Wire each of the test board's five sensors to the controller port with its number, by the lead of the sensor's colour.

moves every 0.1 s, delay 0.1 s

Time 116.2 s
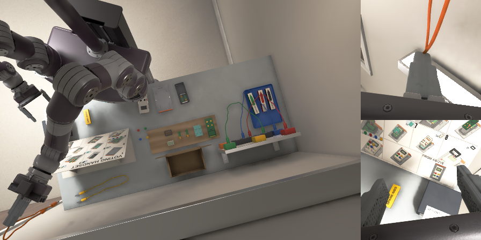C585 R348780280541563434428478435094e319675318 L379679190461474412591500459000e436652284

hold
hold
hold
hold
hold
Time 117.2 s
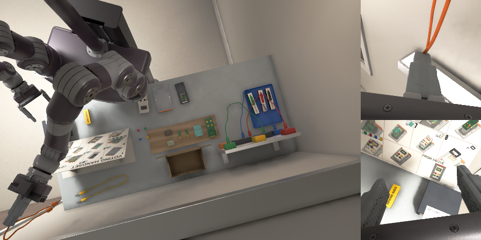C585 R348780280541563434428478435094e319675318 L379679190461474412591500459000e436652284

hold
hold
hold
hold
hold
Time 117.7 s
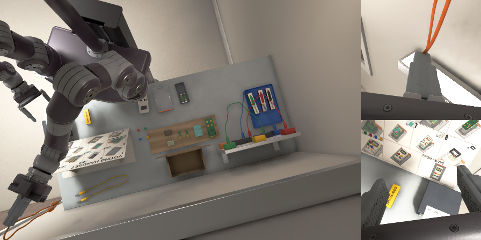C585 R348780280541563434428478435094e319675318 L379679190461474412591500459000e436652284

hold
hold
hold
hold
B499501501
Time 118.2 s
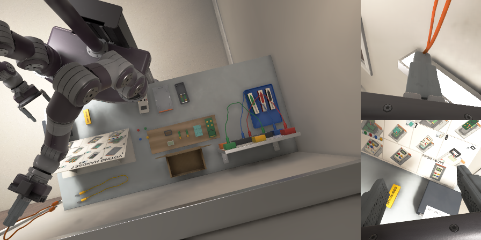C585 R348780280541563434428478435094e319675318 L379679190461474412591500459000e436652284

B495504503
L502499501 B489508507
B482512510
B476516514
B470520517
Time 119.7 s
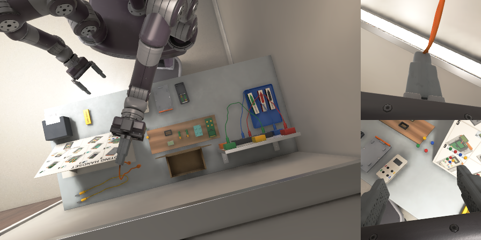C585 R412780318555563446446478419094e375675348 L465679238483474405598500483000e497652344

B439541536
B440540535
B441539534
B443538533
B446536532
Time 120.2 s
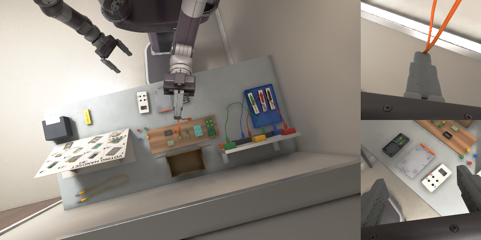C585 R440780342561563453456478413094e397675364 L502679269494474404600500494000e518652373

B449534530
B453532528
B457529525
B462526522
B467523519
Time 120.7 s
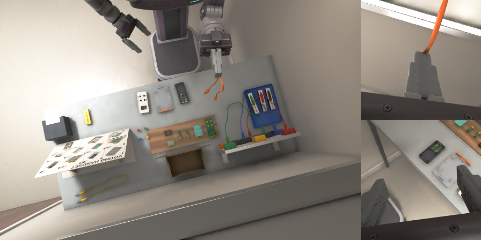C585 R463780368566563460466478409094e420675387 L533679302505474404600500505000e539652411

B472519516
B478515513
B484511510
B490507506
hold
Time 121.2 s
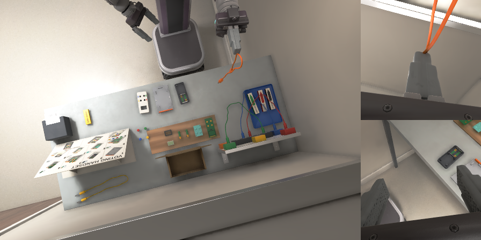C585 R471780379568563462470478407094e427675396 L543678316509474404600500510000e545652424

hold
hold
hold
hold
hold
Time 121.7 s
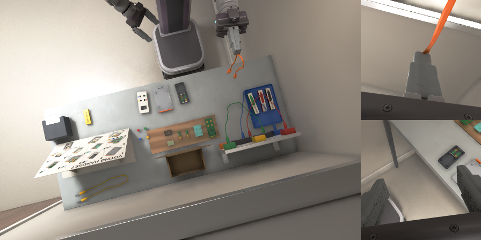C585 R471780378568563463470478407094e428675396 L543679315510474404599500510000e546652426

hold
hold
hold
hold
L500523499508500501500
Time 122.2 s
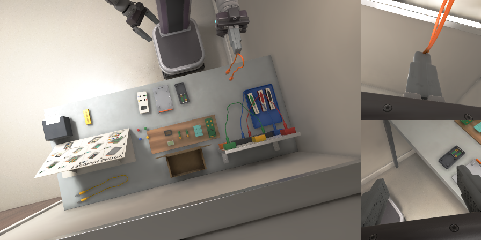C585 R471780378568563463470478407094e428675396 L543679316510474404599500510000e546652426

L499546497516499502500
L498556496519499502500
L498557496519499502500
L498557496519499502500
L498556496519499503500
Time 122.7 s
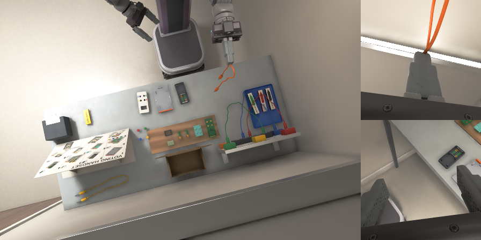C585 R471780378568563463470478407094e428675396 L542707313512506401599500512000e544655419

L498556497519500503500
L498556498519500502500
L499555499519499502500
L498555499519499503500
L499555499519499503500
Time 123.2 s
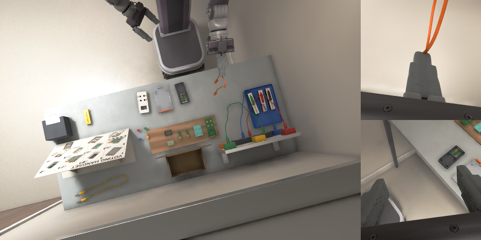C585 R471780378568563463470478407094e428675396 L541737311512540409599500513000e542662408

L501554500518499503500
L510549504514498502500
L519544509510496502500
L526539512508495501500
L529536513506495501500
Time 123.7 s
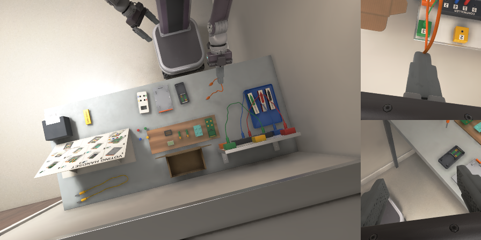C585 R471780378568563463470478407094e428675396 L547763313515561422598500519000e543671397

L529535514505494501500
L529535513504494501500
L529535513505494501500
L529534513505494502500
L529534513504494502500
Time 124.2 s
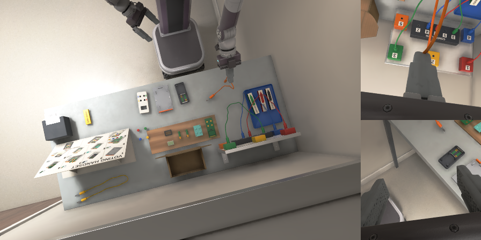C585 R471780378568563463470478407094e428675396 L562783319521569430596500529000e550681390

L529535514505495501500
L528535513505495501500
L528535513505494502500
L529535514504495502500
L531534514504496501500
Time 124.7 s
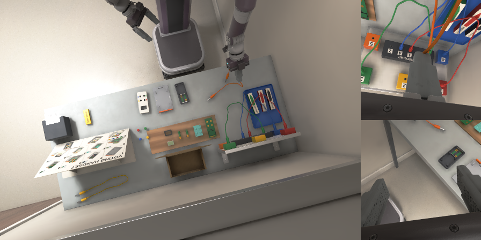C585 R471780378568563463470478407094e428675397 L576800325525575438593500538000e558691385

L532533514503497501500
L532533515503497501500
L533534516503498501500
L534533516502499501500
L535532516502500501500
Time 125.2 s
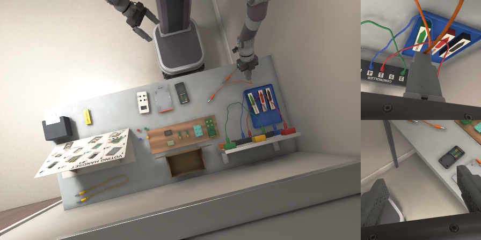C585 R471780378568563463470478407094e428675397 L595821333526579444591500542000e574709383

L535532515502500501500
L533532515502500501500
L531530515502500501500
L529527513502500501500
L526524511
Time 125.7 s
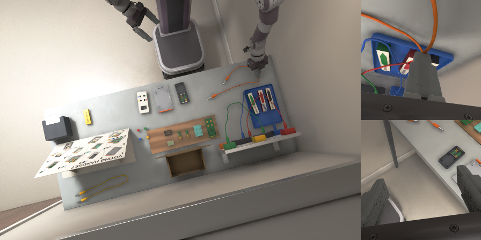C585 R472780378568563463470478407094e428675397 L611836339524581447591501542000e586722387

L522522511501500500500
L517519509501500500526
L509511506
hold
L500498500
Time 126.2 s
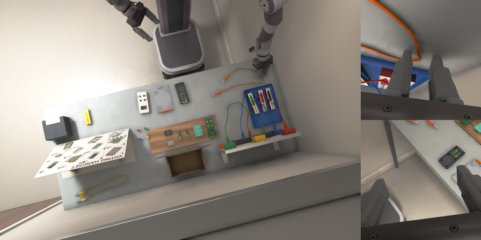C585 R472780378568563463470478407094e428675397 L620846343523582448591501542026e594733391

L499496500
L500482500
L500467501
L500459501
L499461501
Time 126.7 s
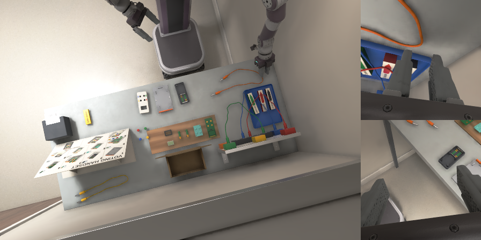C585 R472780378568563463470478407094e428675396 L620835343523582448591500542026e594722391

L499474500
hold
L500498500500500500500
hold
L500499501
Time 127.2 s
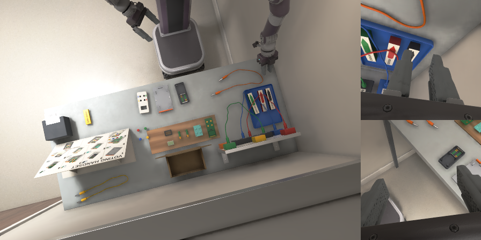C585 R472780378568563463470478407094e428675396 L620829343524582448591500542026e593716391

L495499504500503500500
L479499513500513500500
L463500521500524500500
L456500526500530500500
L455501527500531500500
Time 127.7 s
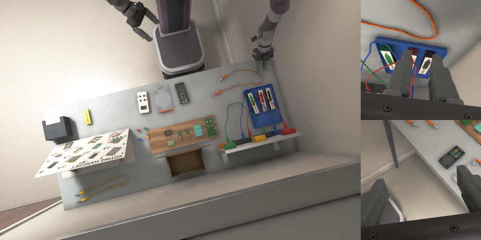C585 R472780378568563463470478407094e428675397 L607829350508583444599500513026e595713394

L454501527500531501500
L454501527501530501500
L454501528501531500500
L454500529500531500500
L454500529500531500500
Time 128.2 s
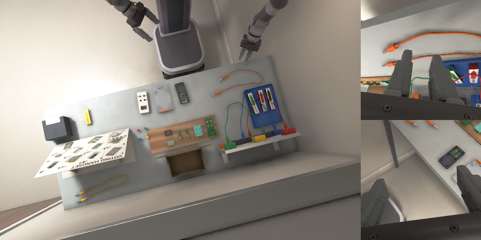C585 R472780378568563463470478407094e428675396 L586829363480583448593499464026e596712396

L454500529501531500500
L454500529501531500500
L455501530501531500500
L455501531501531500500e487503488
L460500527500528501500e485503487
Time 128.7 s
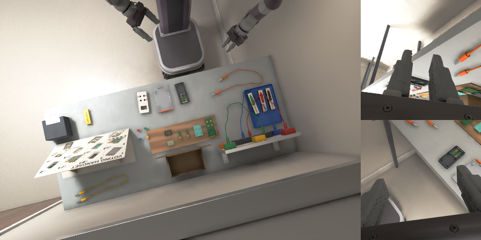C585 R472780378568563463470478407094e427675396 L560830380455584470555500416026e590712393

L476500517500517501500e489502492
Le496501498
L499499502
hold
hold
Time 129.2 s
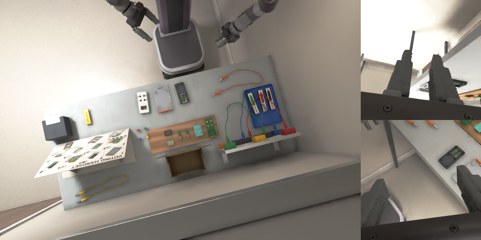C585 R472780378568563463470478407094e427675396 L554830384450584477542500409026e587713391

B507500500
B518500500
B531500500
B542499499
B551499499
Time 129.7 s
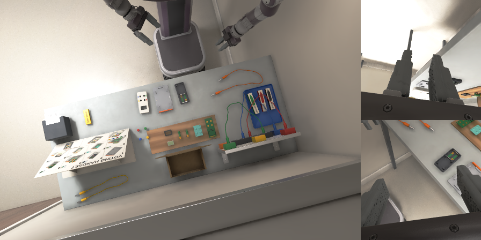C585 R474780368568563462470478407094e430675385 L556830373450584477542500409026e590713379

L501501497 B556499499
B559499499
B560498499
B558498499
B553499499
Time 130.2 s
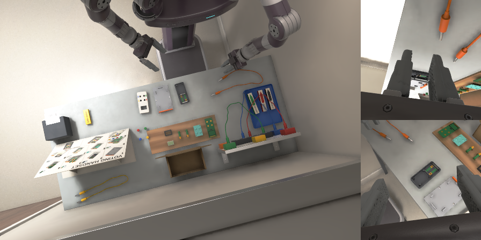C585 R481780336568563462469478407094e437675355 L563830342450584478541500409026e596713349

B546499499
B536499499
B524500499
B512500500
hold
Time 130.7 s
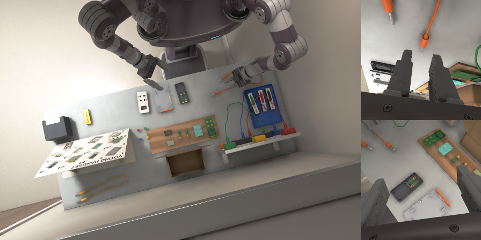C585 R485780320568563462469478407094e440675339 L567830325450584478541501409026e600713332

hold
hold
hold
hold
hold
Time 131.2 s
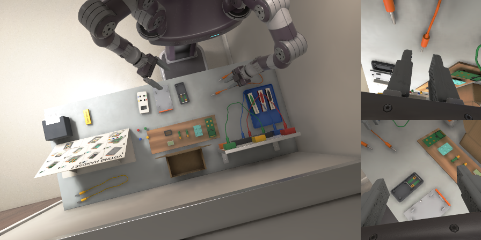C585 R484780320568563462469478407094e440675338 L566830325450584478541500409026e600713332

hold
hold
L489512495
L480526487
L478533486
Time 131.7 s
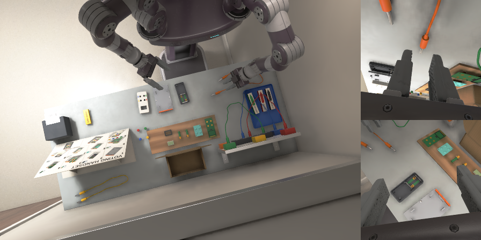C585 R484780321568563462469478408094e440675338 L562836323450584478541501409026e595719329

L482533489
L487526493
L493517497
L497508500
hold
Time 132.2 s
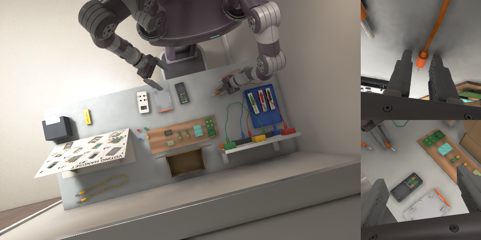C585 R484780320568563462469478408094e440675339 L556848319450584478541500409026e588731326

hold
L500499501500500499474
hold
hold
hold
